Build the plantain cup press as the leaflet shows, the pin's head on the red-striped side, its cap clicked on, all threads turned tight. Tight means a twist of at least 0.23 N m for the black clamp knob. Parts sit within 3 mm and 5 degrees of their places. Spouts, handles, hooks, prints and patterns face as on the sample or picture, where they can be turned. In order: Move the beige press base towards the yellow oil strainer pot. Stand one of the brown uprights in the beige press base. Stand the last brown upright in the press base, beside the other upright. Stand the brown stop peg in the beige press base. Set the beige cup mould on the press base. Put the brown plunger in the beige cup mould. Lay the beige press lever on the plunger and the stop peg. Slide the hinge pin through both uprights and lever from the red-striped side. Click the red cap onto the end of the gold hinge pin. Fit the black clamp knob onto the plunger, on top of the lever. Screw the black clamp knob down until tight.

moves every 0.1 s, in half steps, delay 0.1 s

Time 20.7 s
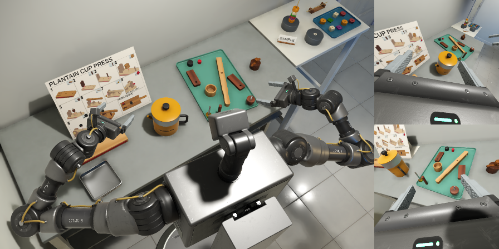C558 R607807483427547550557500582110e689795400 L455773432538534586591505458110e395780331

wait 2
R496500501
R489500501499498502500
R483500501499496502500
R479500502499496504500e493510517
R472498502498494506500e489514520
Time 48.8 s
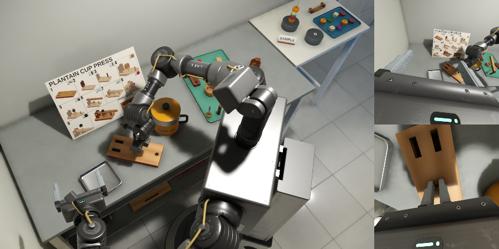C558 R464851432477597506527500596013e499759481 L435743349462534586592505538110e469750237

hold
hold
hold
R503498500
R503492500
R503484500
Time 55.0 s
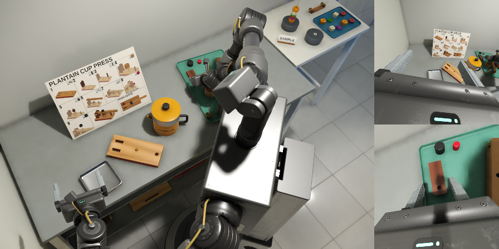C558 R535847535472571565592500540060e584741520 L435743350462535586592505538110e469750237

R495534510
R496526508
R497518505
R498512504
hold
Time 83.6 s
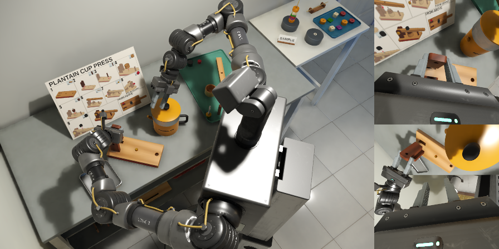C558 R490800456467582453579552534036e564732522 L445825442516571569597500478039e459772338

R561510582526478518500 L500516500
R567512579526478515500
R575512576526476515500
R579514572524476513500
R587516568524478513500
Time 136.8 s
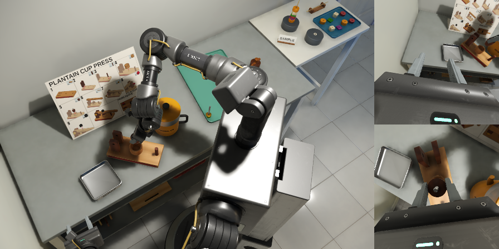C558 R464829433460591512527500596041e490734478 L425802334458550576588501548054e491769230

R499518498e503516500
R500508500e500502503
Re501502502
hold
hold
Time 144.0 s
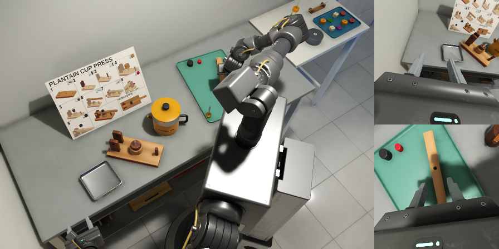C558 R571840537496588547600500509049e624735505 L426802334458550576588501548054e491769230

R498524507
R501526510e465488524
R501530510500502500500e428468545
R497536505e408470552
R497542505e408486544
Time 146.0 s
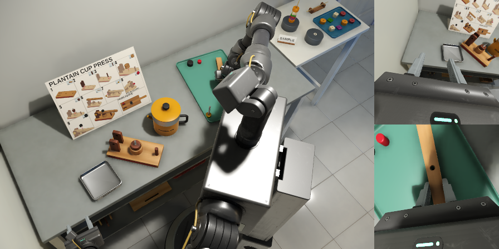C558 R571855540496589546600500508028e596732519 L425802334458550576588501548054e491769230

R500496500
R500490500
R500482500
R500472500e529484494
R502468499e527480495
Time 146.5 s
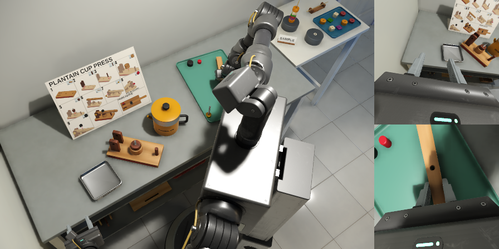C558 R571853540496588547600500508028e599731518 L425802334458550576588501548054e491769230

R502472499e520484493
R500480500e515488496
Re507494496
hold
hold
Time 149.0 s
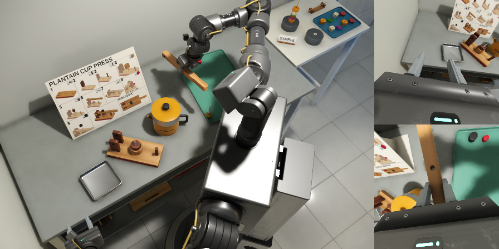C558 R514805511474594522578507562028e587727521 L426802334458550576588501548054e491769230

R408490429495476504500e400510506
R411492423497476505500e397500499
R416496417497478505500e397492496
R419496414498480507500e393478488
R425498412498480504500e391470483
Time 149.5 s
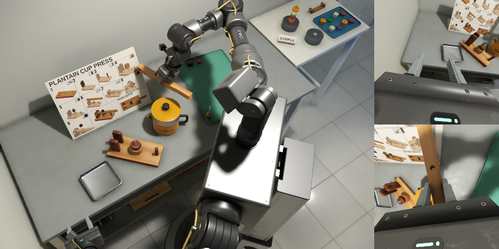C558 R491803492467593513564512576028e561730522 L425802334458550576588501548054e491769230

R433500405497478505500e396474476 Le500500500
R440504401498478507500e400490472
R452510397498478507500e405506468
R460510395498478507500e409512461
R476518392499476508500e414518460
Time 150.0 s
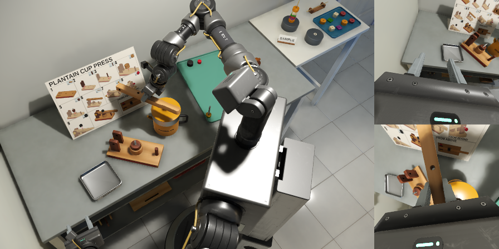C558 R475804467460592505548516586028e533726515 L425802334458550576588501548054e491770230

R488522390501476510500
R502532394499476508500
R510542400499476508500
R511554414499480508500
R510560431499484508500
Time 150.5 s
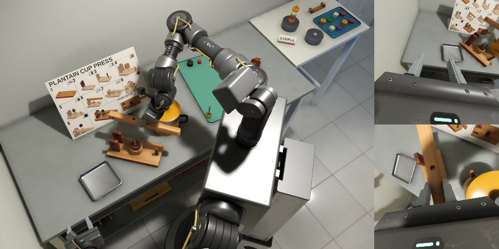C558 R473813440453588496527518594028e513734503 L425802334458550576588501548054e491769230

R505560454500490506500
R501552473500494503500
R500536487e506532495
R500520494
hold
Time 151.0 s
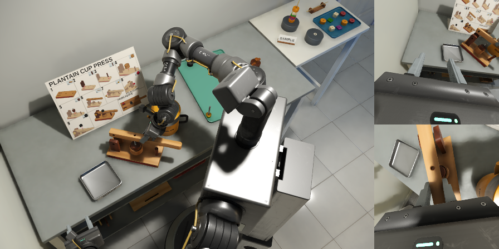C558 R474826431451587493520519596028e509749497 L425802334458550576588501548054e491769230

R500502500
hold
hold
hold
R502500499
R500502497
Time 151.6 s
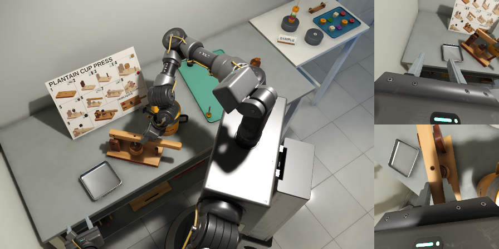C558 R474827431451587493520519596028e509750497 L425802334458550576588501548054e491769230

R500506497
R500508500
R500508500
R500506500
R502504499499502498500
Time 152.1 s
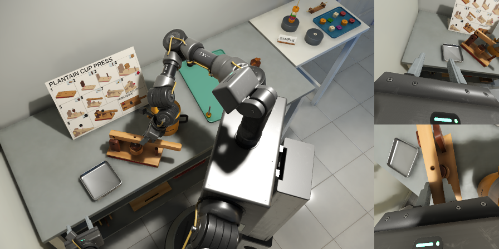C558 R474828430451587493520519596028e510751497 L425802334458550576588501548054e491769230

R500502497500506500500
R500502497500506500500
R499504498502504499500
R500506500504502499500
R500506500509500498500
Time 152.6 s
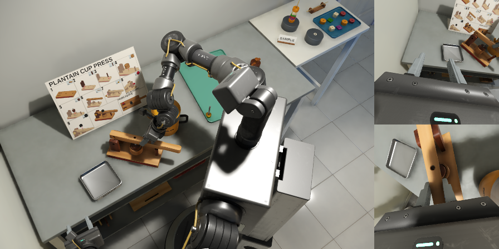C558 R474830430451587495524519595028e508752495 L425802334458550576588501548054e491769230

R502506499513500497500
R502506499517498496500e439478444
R502506499517498496500e440472438
R497506500516498497500e448472442
R498508501513500497500
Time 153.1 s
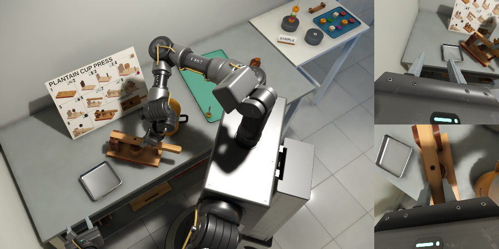C558 R474831429454588505523506597028e497748484 L425802334458550576588501548054e491769230

R501508502509500498500e473486465
R501510502e486488478
R500510500e491488489
R500512500e496494495
R500510500e498494494
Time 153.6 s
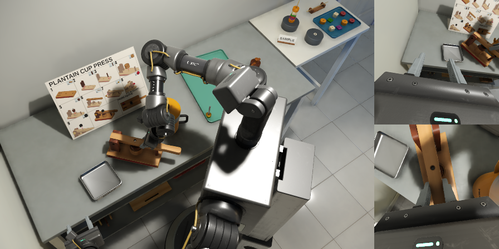C558 R474834430454588510523501597028e490745476 L426802334458550576588501548054e491769230

R502510499e496496495
R503508500e496494493
R500508500e497496497
R500506500
R500504500
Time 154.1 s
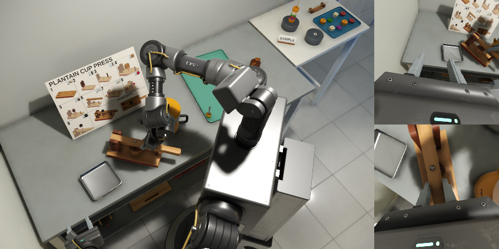C558 R474837430454588510523501597028e489744475 L425802334458550576588501548054e491769230

hold
hold
hold
R500500500502500499515
hold
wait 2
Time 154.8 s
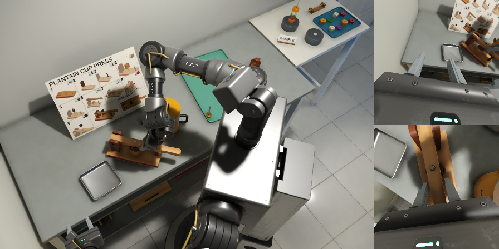C558 R474837430455589511523500597043e489743474 L425802334458550576588501548054e491770230

R503498500
R503492500
R503486500
R504472499
R507458499500498500500e483450483
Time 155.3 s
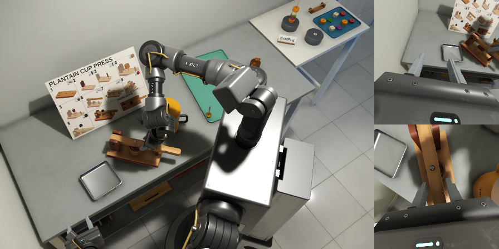C558 R474835430455589510523500597043e488742473 L425802334458550576588501548054e491769230

R507444505e481426484
R503434516500496500500e498422507
R493432529499492498500e527428553
R482436547499488498485
R473446567499484498500
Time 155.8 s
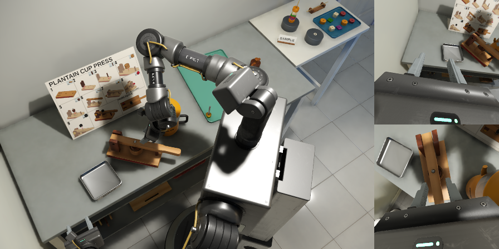C558 R475821432455589509520500598043e488726476 L425803333458550576588500548054e491770230

R475458584500482497500
R487470595500482500500
R503480597500482500500
R525488597500484500500
R539490595500486500500e644510577
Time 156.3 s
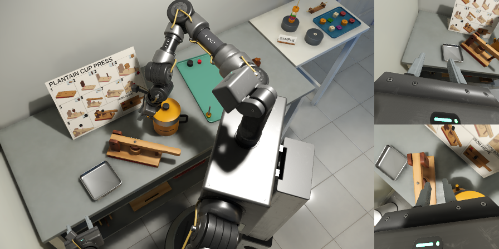C558 R470811454455589502505501600028e517721506 L425802334458550576588501548054e491769230

R553496594500486500500e651510563
R562498589500486500500e652512549
R570500582500488500500e649512533
R578500576500490500500
R585502569500488500500
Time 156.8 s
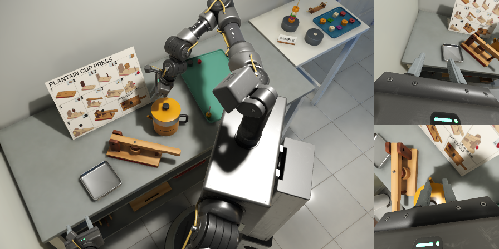C558 R484810477455589496493501600028e555724521 L426802334458550576588501548054e491769230

R589504561500488500500
R593506554501488502500
R597506546501488502500
R601508535500488500500
R604510527500488500500e629522454
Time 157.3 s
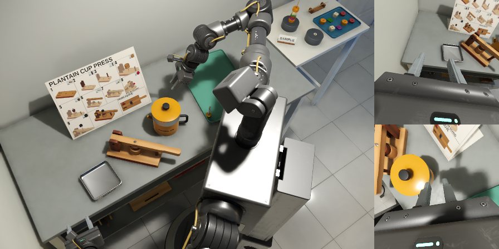C558 R507811492455589492483500598028e593729520 L426802334458550576588501548054e491769230

R605514513498486501500
R604518496498486501500
R600522478500484500500e600508441
R592526464501484502500e587510439
R582534451500484503500e570510443
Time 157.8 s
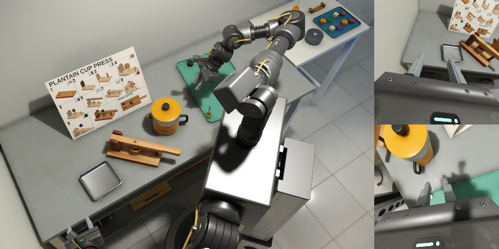C558 R534815494456588486471501596028e623732506 L426802334458550576588501548054e491769230

R571542450498484501500e555508453
R550544460498486501500e535514467
R535542473498490501500
R518532487500494500500
R508520494500496500500
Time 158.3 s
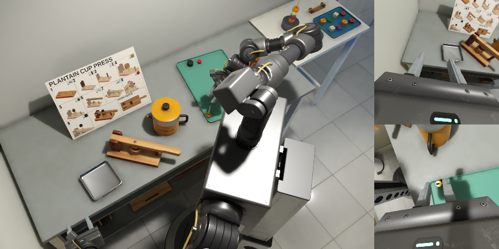C558 R550825484456587480459500591028e636736495 L426802334458550576588501548054e491770230

R502510499
hold
hold
hold
R497506500
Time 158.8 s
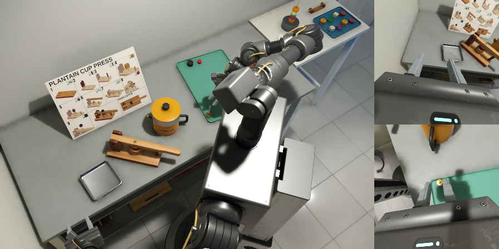C558 R551828483456587479457500590028e636737495 L426802334458550576588501548054e491770230

R494516500
R492532499
R492542499
R492544499e488538502
R493540501e511584464
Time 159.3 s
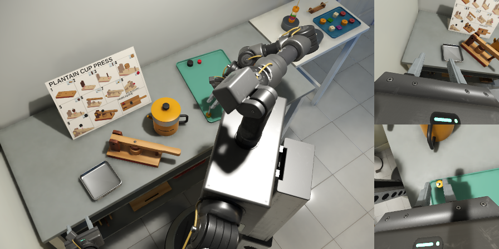C558 R550835483456588479457500590028e633740497 L425802334458550576588501548054e491770230

R494534500e522614437
R495530497e515614432
R496522495e502578453
R496514495e498546473
R497508500
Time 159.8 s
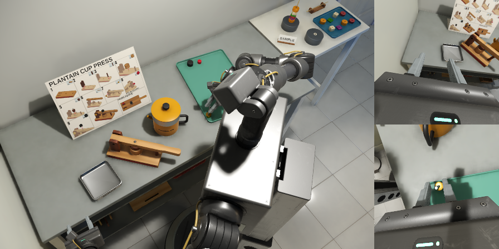C558 R548842482456587479457500590028e636763485 L426802334458550576588501548054e491769230

hold
hold
R502500499500500500472
hold
hold
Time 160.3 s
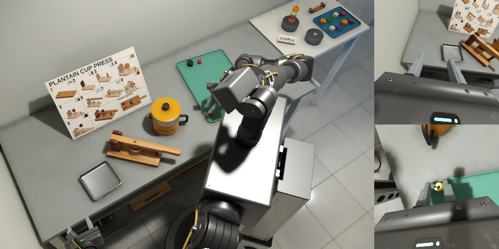C558 R548843482456587479457500590028e636765483 L426802334458550576588501548054e491769230

hold
hold
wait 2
R500498500
R500496500
R500488500
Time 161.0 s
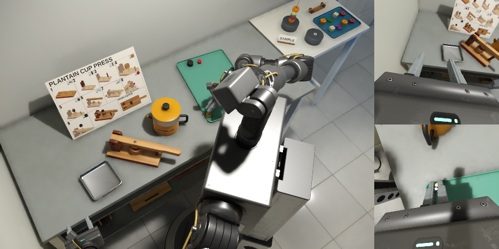C558 R548843482456587479457500590007e636765483 L426802334458550576588501548054e491769230

R500482500
R500474500
R500470500
R500474500
R500480500
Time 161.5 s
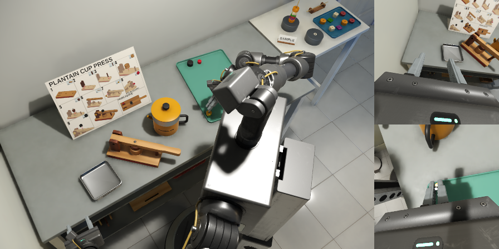C558 R548838482456588479457500590007e636762485 L426802334458550576588501548054e491769230

hold
hold
hold
R499492498 L505500506500502500500
R499484498e501494502 L511500517500508500500
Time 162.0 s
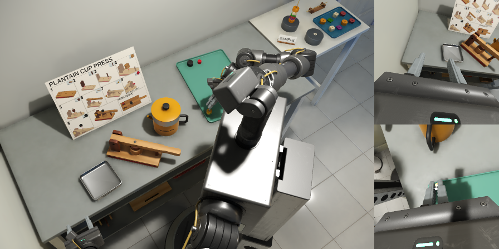C558 R548836482456587479457500590007e637760486 L426802334458550576588501548054e491769230

R497468500e501488504 L523502536500516503500
R496454501 L535504554500520503494
R490434506 L548504572501524504500
R482420510497502500500 L557504585501526504500
R470410517493504501500e480454541 L559506594502526506500
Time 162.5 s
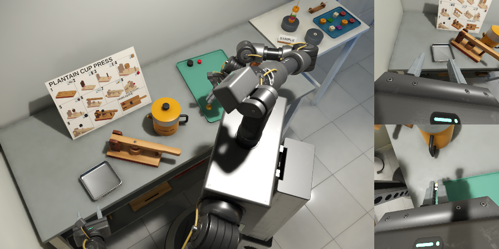C558 R546823483456587479458500591007e637754488 L434803347470549582594503533048e487774235

R457410526490508501500e468462546 L559506594504526505500
R441416532486510499500e449468557 L559506594504524505500
R427424531482512500500 L559506594505524506500
R413436521480514501500 L558510595508524506500
R406448507479516500500 L553510594508522506500
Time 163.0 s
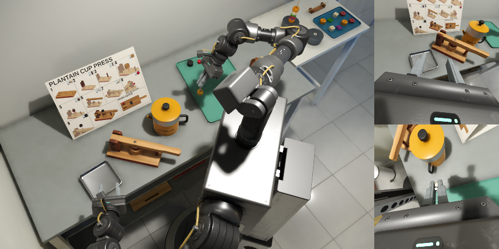C558 R532802489454585473465512593007e626744502 L450805371486545588599507512048e481786251

R399458486477516498500 L552510592508520506500
R400468469477516498500 L545512587508518506500
R400474454476516499500 L538514575507514505500
R404482443476518499500 L526512559505510503500
R408488432475516498500 L517510538
